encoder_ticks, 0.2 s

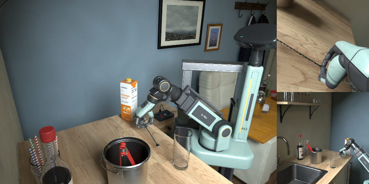R joints 61 129 22 22 0 -98 -2, 273 -370 26, -7 9 -99, 51 -85 -11, 0, tips 18 39 106, 19 53 108, 7 45 64, -10 43 57. Torso joints 361. Camera 1088 -221 534, -91 -20 -36, -22 98 0
2737,3514,22,22,2047,928,2027,0,18,39,106,19,53,108,7,45,64,-10,43,57,361

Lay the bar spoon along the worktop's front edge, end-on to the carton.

2778,3525,16,16,2127,899,1915,0,18,41,105,20,50,105,7,45,64,-10,43,58,361
